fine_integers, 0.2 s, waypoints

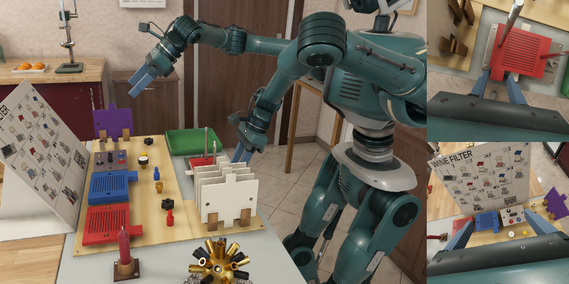R 690 -95 270, 71 0 -70, 0 -100 0, 110. L 413 2 50, 38 0 -93, 2 -100 1, 40. Base. Camera 697 840 522, -22 -88 -41, -97 23 2
68995,-9498,27027,28956,-57,12130,11000,41345,195,4984,30781,351,5993,4009,0,0,0

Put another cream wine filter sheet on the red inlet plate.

68978,-9508,27016,28953,-57,12132,11000,40788,260,8470,30780,338,6071,4009,2,0,0
